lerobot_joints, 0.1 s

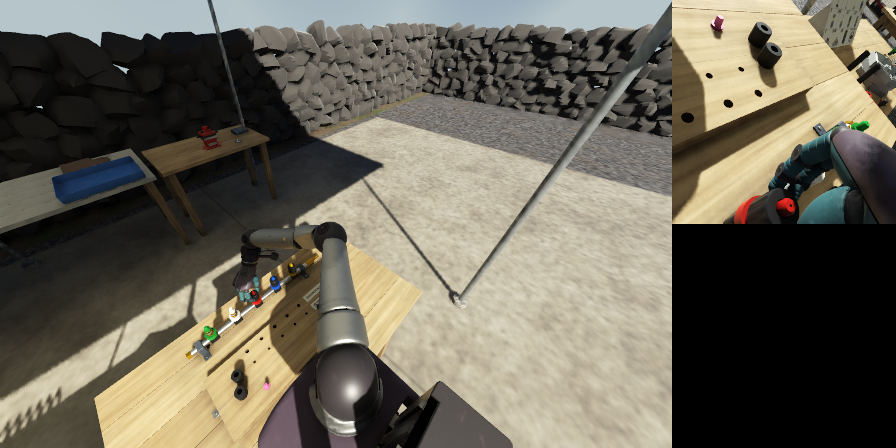R joints 40 90 65 63 140 -76 73, 567 -21 70, -1 -1 -100, -43 90 -1, 27, tips 16 25 124, 24 67 126, 6 66 125, -10 43 56, -22 42 51. Torso joints 849. Base. Camera 1 93 888, 51 -53 -68, -72 -69 0
{"j1.pos": 40.3, "j2.pos": 90.0, "j3.pos": 64.7, "j4.pos": 63.1, "j5.pos": 139.8, "j6.pos": -76.0, "j7.pos": 72.7, "grip.pos": 28, "thumb_x.pos": 15.6, "thumb_y.pos": 25.0, "thumb_z.pos": 124.4, "index_x.pos": 23.6, "index_y.pos": 66.7, "index_z.pos": 126.1, "middle_x.pos": 5.9, "middle_y.pos": 66.3, "middle_z.pos": 125.4, "ring_x.pos": -9.8, "ring_y.pos": 42.6, "ring_z.pos": 55.8, "little_x.pos": -22.0, "little_y.pos": 41.6, "little_z.pos": 50.9, "t1.pos": 848.6, "forward.pos": 0.0, "left.pos": 0.0, "turn_left.pos": 0.0}

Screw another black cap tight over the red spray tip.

{"j1.pos": 35.4, "j2.pos": 90.6, "j3.pos": 64.7, "j4.pos": 57.5, "j5.pos": 137.4, "j6.pos": -85.3, "j7.pos": 61.2, "grip.pos": 33, "thumb_x.pos": 15.6, "thumb_y.pos": 21.0, "thumb_z.pos": 124.4, "index_x.pos": 23.6, "index_y.pos": 70.7, "index_z.pos": 126.1, "middle_x.pos": 5.9, "middle_y.pos": 70.3, "middle_z.pos": 125.4, "ring_x.pos": -10.0, "ring_y.pos": 42.0, "ring_z.pos": 56.4, "little_x.pos": -21.7, "little_y.pos": 41.6, "little_z.pos": 50.9, "t1.pos": 848.6, "forward.pos": 0.0, "left.pos": 0.0, "turn_left.pos": 0.0}
